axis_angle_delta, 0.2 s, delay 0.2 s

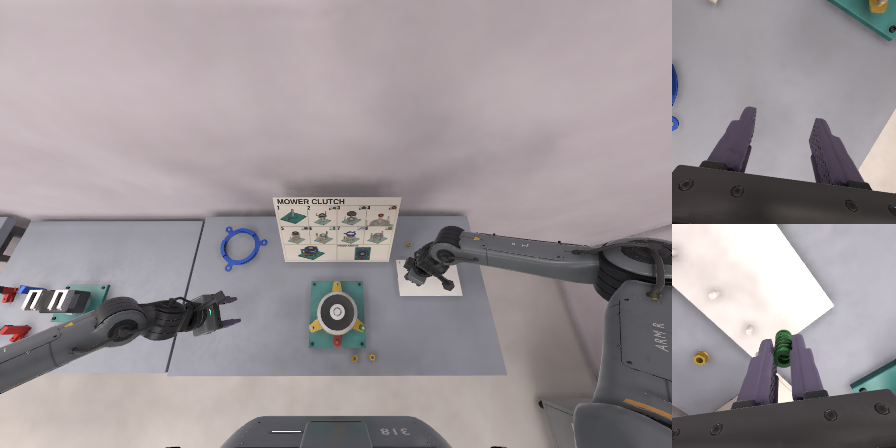R 367 -268 89, 0 0 -100, -87 49 0, 18. L 242 320 158, 12 -33 -94, -94 -34 0, 55. Base. Head 0 67. Camera 218 0 902, 39 0 -92, 0 -100 0

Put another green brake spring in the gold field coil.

right position: -1.0 9.4 2.6; rotation: 0.00 -0.01 1.00 18.8; gripper: 0.0
left position: 0.0 0.0 0.0
base: 0.0 0.0 0.0
